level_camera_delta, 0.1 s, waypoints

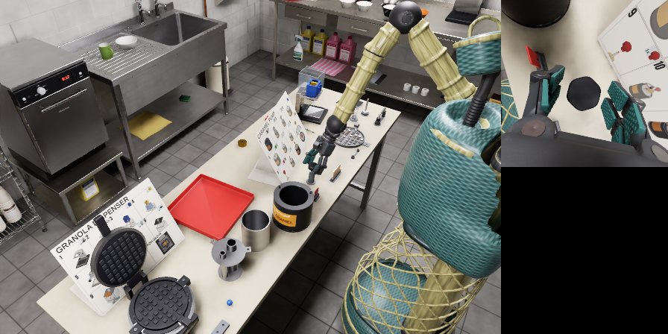R 275 1160 1334, -39 91 -18, -40 1 91, 70. Base. Camera 2077, -1 66 75, 100 1 0

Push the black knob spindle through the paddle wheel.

R500500500500501500463 B500500500
